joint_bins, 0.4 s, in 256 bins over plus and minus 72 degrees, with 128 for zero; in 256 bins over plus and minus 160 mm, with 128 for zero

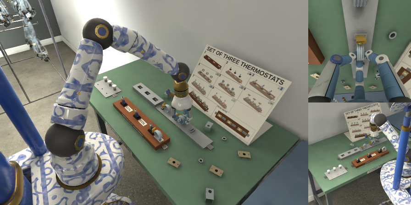R joints -44 41 -48 104 32 46 3, 534 43 887, 8 -11 -99, 94 -33 11, 3, tips 0 -8 146, 8 3 146, -10 6 147. Torso joints 513. Base. Camera 124 -490 1559, 34 68 -65, 89 -46 -2

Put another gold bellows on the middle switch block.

123 123 124 131 124 131 131 0 128 129 128 128 129 128 128 128 128 128 128 128 128
